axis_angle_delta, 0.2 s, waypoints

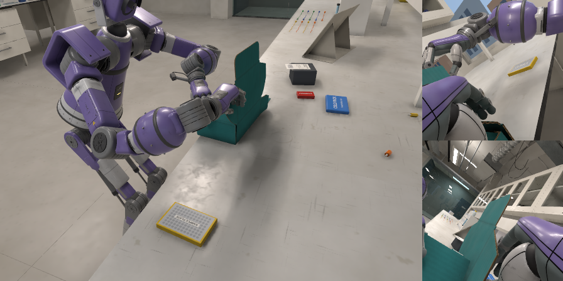R 575 -136 1071, 16 67 -72, 18 70 69, 13, tips 15 33 124, 21 61 126, 4 61 125, -12 61 122. L 442 -73 975, 24 -32 -92, -54 74 -40, 74, tips 16 -2 125, 21 -90 126, 4 -91 126, -12 -98 122. Base. Camera 807 -912 1479, -31 78 -55, 94 35 -2

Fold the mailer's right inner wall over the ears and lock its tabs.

right position: 0.0 0.0 0.0; gripper: 1.3; thumb: 0.0 0.0 0.0; index: 0.0 0.0 0.0; middle: 0.0 0.0 0.0; ring: 0.0 0.0 0.0
left position: 0.2 0.1 0.7; rotation: -0.50 -0.36 -0.79 2.0; gripper: 9.6; thumb: -0.1 1.4 -0.2; index: 0.0 -1.3 -0.2; middle: 0.0 -1.5 -0.1; ring: 0.0 -0.7 0.0
base: 0.0 0.0 0.0
